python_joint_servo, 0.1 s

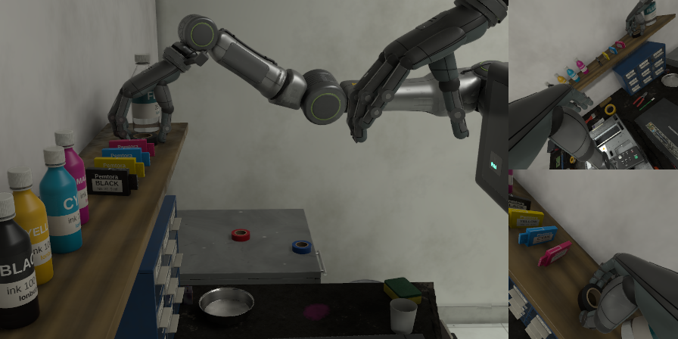R joints 88 7 41 18 -83 2, 903 -18 500, 7 2 -100, 94 34 7, 57, tips 18 18 148, 25 92 149, 5 94 150, -15 86 145, -33 88 130. L joints 21 136 124 119 -53 37, 449 409 624, 0 0 -100, -100 0 0, 114, tips 18 13 147, 25 -124 148, 5 -124 149, -15 -125 145, -33 -123 122. Torso joints 745. Camera 635 1172 811, 3 -95 -31, -100 -3 0
right.servo_j([1.532, 0.114, 0.714, 0.313, -1.442, 0.039])
right.gripper.move(0.057)
right.move_thumb(0.018, 0.018, 0.148)
right.move_index(0.025, 0.092, 0.149)
right.move_middle(0.005, 0.094, 0.150)
right.move_ring(-0.015, 0.086, 0.145)
right.move_little(-0.033, 0.088, 0.130)
left.servo_j([0.372, 2.374, 2.162, 2.072, -0.927, 0.646])
left.gripper.move(0.114)
left.move_thumb(0.018, 0.013, 0.147)
left.move_index(0.025, -0.124, 0.148)
left.move_middle(0.005, -0.124, 0.149)
left.move_ring(-0.015, -0.125, 0.145)
left.move_little(-0.033, -0.123, 0.122)
torso.move(0.745)

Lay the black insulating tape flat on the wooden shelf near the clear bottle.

right.servo_j([1.528, 0.114, 0.717, 0.313, -1.441, 0.039])
right.gripper.move(0.066)
right.move_thumb(0.018, 0.011, 0.148)
right.move_index(0.025, 0.098, 0.149)
right.move_middle(0.005, 0.100, 0.150)
right.move_ring(-0.015, 0.093, 0.145)
right.move_little(-0.033, 0.095, 0.130)
left.servo_j([0.371, 2.375, 2.161, 2.073, -0.925, 0.645])
